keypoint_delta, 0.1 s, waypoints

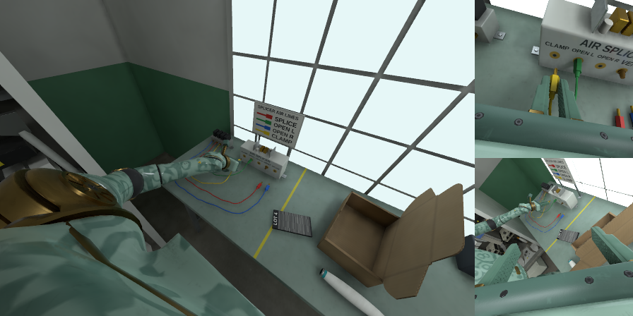R 459 168 61, -50 49 71, 86 35 36, 110. L 0 568 576, 47 60 64, 81 0 -59, 14. Base. Head 37 43. Camera 637, 0 69 73, 100 0 0

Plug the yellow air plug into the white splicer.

R500500499501500501501500501 L504506514489499509512499492 B500500499 E498500
